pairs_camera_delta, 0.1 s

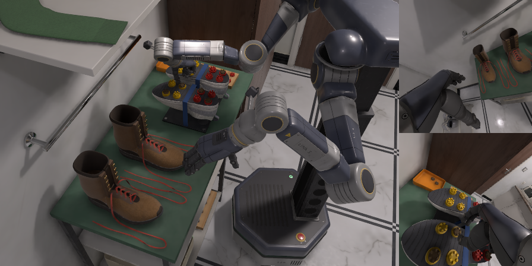R -70 -223 1436, -1 65 76, 58 -62 54, 30, tips 15 25 124, 24 70 125, 7 69 125, -10 41 66, -22 39 59. L 32 78 902, -1 65 76, 100 3 -1, 96, tips 15 12 123, 21 -106 124, 4 -106 125, -13 -107 122, -28 -104 102. Base. Camera 1144, 1 -65 -76

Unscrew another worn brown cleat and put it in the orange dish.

R: position x=+0 y=+5 z=+7 grip=+1 thumb thumb_x=+0 thumb_y=+0 thumb_z=+0 index index_x=+1 index_y=+0 index_z=+0 middle middle_x=+0 middle_y=+0 middle_z=+0 ring ring_x=+0 ring_y=+0 ring_z=+0 little little_x=+0 little_y=+0 little_z=+0 | L: position x=+0 y=+0 z=+0 | base forward=+0 left=+0 turn_left=+0.0
